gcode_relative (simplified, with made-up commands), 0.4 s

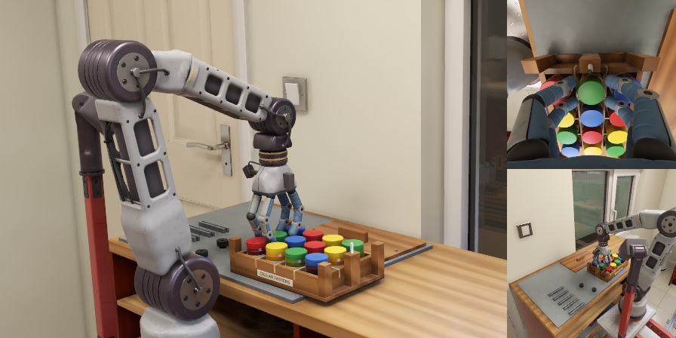R 580 25 84, 0 0 -100, 99 13 0, 41, tips 18 -29 146, 18 28 146, -18 28 146, -18 -30 146. Base. Camera -418 -1314 601, 56 80 -22, 81 -58 -5

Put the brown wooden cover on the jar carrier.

G91 G1 X49.3 Y1.0 Z29.4 A0.0 B0.0 C0.0 S43.9
M100 (thumb) 0.1 1.2 0.0
M100 (index) 0.0 -1.2 0.1
M100 (middle) 0.0 -3.6 -0.1
M100 (ring) 0.0 3.9 0.0
